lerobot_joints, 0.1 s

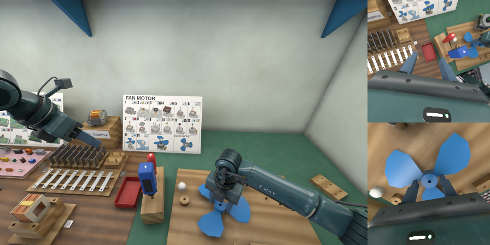R joints 49 28 -65 97 -125 97 91, 432 -110 44, -1 -1 -100, -53 -85 1, 53. L joints 127 78 -115 121 96 -66 13, 446 288 312, 44 -25 -86, -50 -86 0, 56. Torso joints 436. Base. Camera 118 4 585, 84 4 -54, 5 -100 0
{"right_j1.pos": 48.7, "right_j2.pos": 27.9, "right_j3.pos": -65.4, "right_j4.pos": 97.4, "right_j5.pos": -125.1, "right_j6.pos": 96.8, "right_j7.pos": 91.4, "right_grip.pos": 48, "left_j1.pos": 127.1, "left_j2.pos": 77.8, "left_j3.pos": -114.7, "left_j4.pos": 121.3, "left_j5.pos": 95.6, "left_j6.pos": -66.3, "left_j7.pos": 13.4, "left_grip.pos": 51, "t1.pos": 436.2, "forward.pos": 0.0, "left.pos": 0.0, "turn_left.pos": 0.0}

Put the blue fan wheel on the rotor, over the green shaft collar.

{"right_j1.pos": 48.7, "right_j2.pos": 27.9, "right_j3.pos": -65.4, "right_j4.pos": 97.3, "right_j5.pos": -125.1, "right_j6.pos": 96.9, "right_j7.pos": 91.5, "right_grip.pos": 30, "left_j1.pos": 127.1, "left_j2.pos": 77.7, "left_j3.pos": -114.7, "left_j4.pos": 121.3, "left_j5.pos": 95.6, "left_j6.pos": -66.3, "left_j7.pos": 13.4, "left_grip.pos": 51, "t1.pos": 436.2, "forward.pos": 0.0, "left.pos": 0.1, "turn_left.pos": 0.0}
